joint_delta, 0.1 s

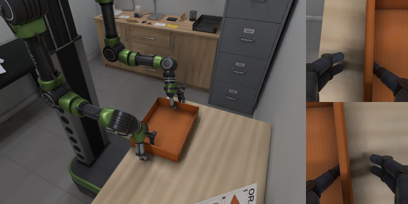R joints 3 -7 102 37 -79 75, 496 -182 824, 38 -8 -92, 1 -100 9, 42, tips 0 -28 144, 12 31 146, -12 31 147. L joints 1 -8 102 37 -77 76, 496 176 823, 39 8 -92, -1 -100 -9, 41, tips 0 28 144, 12 -31 147, -12 -31 146. Torso joints 682. Base. Camera 790 -667 1595, -37 67 -64, 89 45 -4

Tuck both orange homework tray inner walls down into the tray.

R501584408495516487484t500525491i500500500m500500500 L503584410496518489484t500476492i500500500m500500500 B500500500
